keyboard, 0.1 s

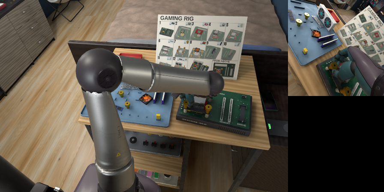R 121 667 567, 0 100 0, -25 0 97, 17, tips 11 31 123, 24 66 125, 6 61 124, -10 43 56, -22 42 51. Base. Camera 774, -6 73 68, 100 8 0

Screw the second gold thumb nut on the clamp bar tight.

> z14 thumb 2 -3 0 index 0 2 0 middle 0 4 0 ring 0 -1 3 little 0 -1 3
